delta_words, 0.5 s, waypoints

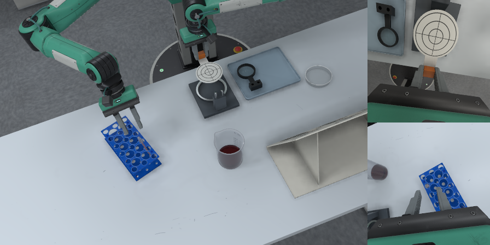R -289 1067 742, 25 88 -41, -94 13 -31, 36. L -74 1084 1037, 0 100 -1, -94 0 -34, 24. Camera 1962, -10 82 57, 99 12 0

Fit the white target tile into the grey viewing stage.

R right 0 L down 51 near 1 ccw 1 close 24
